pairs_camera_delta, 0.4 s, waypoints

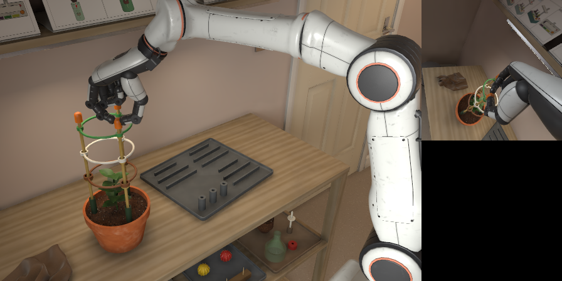R -218 -41 982, -6 84 54, -98 -16 13, 3, tips 24 48 155, 26 80 158, 9 64 88, -14 61 79, -32 59 72. Camera 887, 1 -85 -52

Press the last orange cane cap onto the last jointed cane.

position x=+1 y=-9 z=-4 rotation rx=-0.1 ry=+0.0 rz=-0.2 grip=+3 thumb thumb_x=+0 thumb_y=-3 thumb_z=+0 index index_x=+0 index_y=+2 index_z=+0 middle middle_x=+0 middle_y=+0 middle_z=+0 ring ring_x=+0 ring_y=+0 ring_z=+0 little little_x=+1 little_y=+0 little_z=+0
